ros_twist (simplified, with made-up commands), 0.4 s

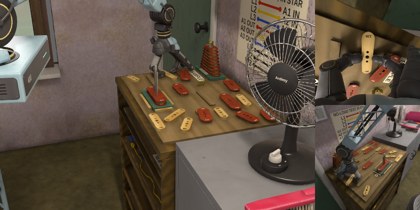R 595 631 20, 8 5 -100, 87 49 9, 23, tips 0 -25 158, 30 112 167, 0 22 159, -30 112 167. Camera 443 -1026 642, 6 90 -42, 100 -7 -1

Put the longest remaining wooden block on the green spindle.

twist: {linear: {x: -0.001, y: -0.008, z: 0.050}, angular: {x: 0.00, y: 0.00, z: 0.00}}
gripper: {position: 0.008}
thumb: {thumb_x: 0.000, thumb_y: 0.000, thumb_z: 0.000}
index: {index_x: 0.000, index_y: -0.022, index_z: 0.011}
middle: {middle_x: 0.000, middle_y: -0.002, middle_z: -0.001}
ring: {ring_x: 0.000, ring_y: -0.013, ring_z: 0.007}
